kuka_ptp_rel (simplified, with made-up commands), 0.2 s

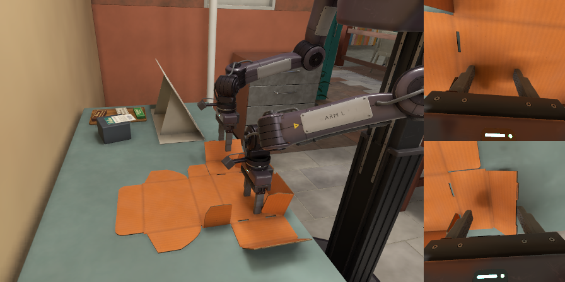R joints -2 9 -3 82 -48 -74 51, 405 -207 853, 0 4 -100, -2 -100 -4, 81. L joints 21 11 -50 60 -45 -57 86, 398 60 795, 0 0 -100, -1 -100 0, 70. Torso joints 945. Base. Camera 694 659 1314, -24 -86 -45, -97 25 4

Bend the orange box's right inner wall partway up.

R: PTP_REL {A1 -0.03, A2 -0.90, A3 -1.65, A4 1.14, A5 0.93, A6 -1.41, A7 0.97}
R: GRIP(52.1)
L: PTP_REL {A1 -0.10, A2 0.21, A3 0.09, A4 0.18, A5 -0.10, A6 0.04, A7 0.00}
L: GRIP(70.4)
SET_base({forward -0.1, left -0.2, turn_left -0.06})
